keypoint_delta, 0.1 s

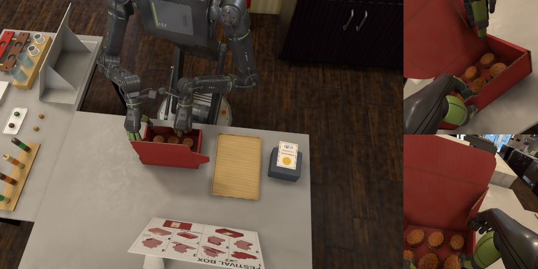R -263 1088 528, 32 94 -14, -37 -1 -93, 57, tips 15 11 124, 21 83 125, 4 83 125, -12 83 121, -27 85 109. L -137 1185 592, -3 100 -2, 18 3 98, 0, tips 16 -40 123, 24 -52 124, 8 -51 123, -10 -43 55, -22 -42 51. Base. Camera 2011, -3 90 43, 100 4 0

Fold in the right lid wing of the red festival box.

R479499529502501505498501496t500500500i499501500m500500500r500499500 L500515501503499504503500504t504470484i496515493m496513494r500500500l500500500 B500500500
